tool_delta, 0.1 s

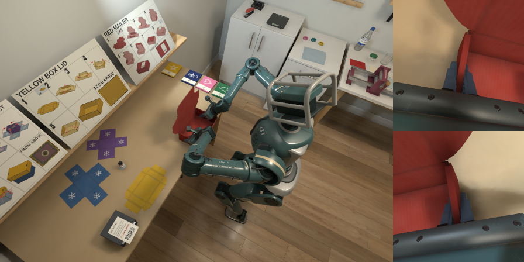R 103 1130 874, -53 80 27, 45 0 89, 9. L 8 1120 675, -54 79 28, 45 0 89, 9. Base. Camera 1957, 5 83 55, 100 -6 0

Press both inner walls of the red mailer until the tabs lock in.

R523503515498502501491 L520495526500499501492 B500500500
